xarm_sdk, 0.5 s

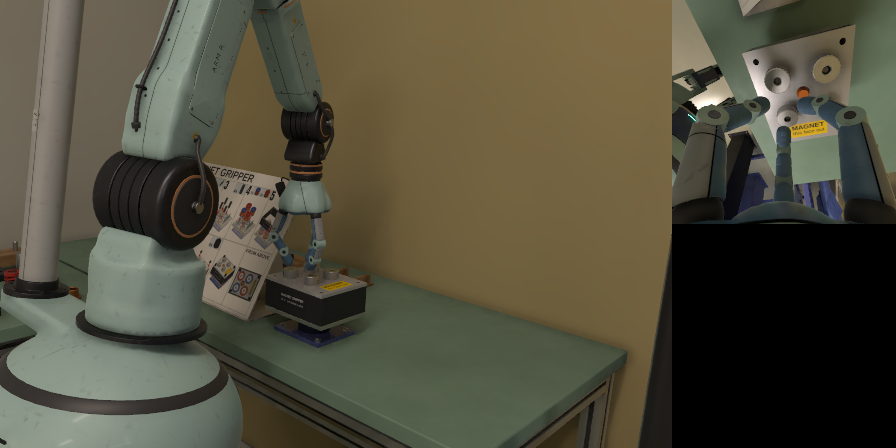R 336 98 148, 1 1 -100, 73 -68 0, 34, tips 0 -26 147, 22 12 147, -22 12 147. Base. Camera -478 -728 472, 72 66 -22, 68 -73 5
arm.set_servo_cartesian([335.8, 97.9, 148.4, 179.8, -0.6, 46.8])
arm.set_gripper_position(206)
arm.move_thumb(0.0, -25.7, 146.7)
arm.move_index(21.6, 12.4, 146.6)
arm.move_middle(-22.0, 12.3, 146.7)
base.move(0.0, 0.0, 0.0)

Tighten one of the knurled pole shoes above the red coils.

arm.set_servo_cartesian([336.1, 80.7, 142.8, 179.7, -0.4, 83.5])
arm.set_gripper_position(208)
arm.move_thumb(0.0, -25.9, 147.0)
arm.move_index(21.6, 12.9, 146.5)
arm.move_middle(-22.4, 12.4, 146.8)
base.move(-0.1, 0.1, 0.0)
